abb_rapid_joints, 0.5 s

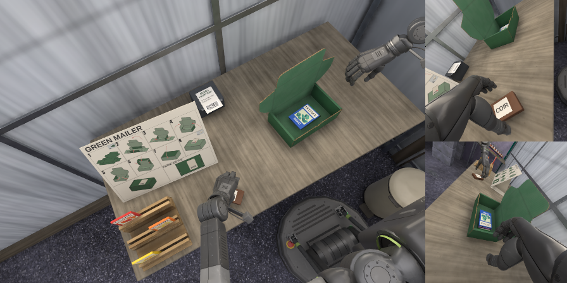R joints 80 57 -77 89 114 -64 -49, 490 -229 168, 1 7 -100, 27 96 7, 42, tips 15 19 125, 21 75 125, 4 75 125, -12 76 121, -27 78 109. L joints 85 89 -107 110 106 -36 -39, 366 379 56, 0 -1 -100, -70 71 -1, 91, tips 15 6 124, 21 -100 125, 4 -100 125, -12 -101 122, -28 -100 105. Torso joints 342. Base. Camera 178 430 1008, 39 -8 -92, -44 -89 -11
T_ROB_R: MoveAbsJ [79.7,57.0,-77.5,89.2,114.1,-64.3,-49.3], vmax, fine, tool0;
T_ROB_R: g_MoveTo 41.7;
T_ROB_R: Set_thumb [15.0,18.5,124.6];
T_ROB_R: Set_index [20.9,75.0,125.5];
T_ROB_R: Set_middle [3.8,75.3,125.4];
T_ROB_R: Set_ring [-12.5,75.7,121.4];
T_ROB_R: Set_little [-27.4,77.5,109.1];
T_ROB_L: MoveAbsJ [85.0,89.5,-107.3,109.7,106.4,-36.1,-39.1], vmax, fine, tool0;
T_ROB_L: g_MoveTo 91.2;
T_ROB_L: Set_thumb [15.1,6.3,124.4];
T_ROB_L: Set_index [21.1,-99.6,125.3];
T_ROB_L: Set_middle [4.2,-100.2,125.4];
T_ROB_L: Set_ring [-12.4,-101.0,121.5];
T_ROB_L: Set_little [-27.8,-100.1,104.6];
Set_torso [342.3];
Set_base [0.0,0.0,0.0];

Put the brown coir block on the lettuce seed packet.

T_ROB_R: g_MoveTo 42.2;
T_ROB_R: Set_thumb [15.5,18.9,124.2];
T_ROB_R: Set_index [21.0,74.8,125.4];
T_ROB_R: Set_middle [3.7,75.7,125.5];
T_ROB_R: Set_ring [-12.5,75.3,121.4];
T_ROB_R: Set_little [-27.4,77.4,109.1];
T_ROB_L: MoveAbsJ [82.6,87.7,-108.6,107.9,107.3,-32.7,-41.1], vmax, fine, tool0;
T_ROB_L: g_MoveTo 75.7;
T_ROB_L: Set_thumb [15.1,-3.7,124.4];
T_ROB_L: Set_index [21.1,-89.6,125.3];
T_ROB_L: Set_middle [4.2,-90.3,125.4];
T_ROB_L: Set_ring [-12.4,-91.0,121.5];
T_ROB_L: Set_little [-27.8,-92.1,108.6];
Set_base [0.0,0.1,0.0];
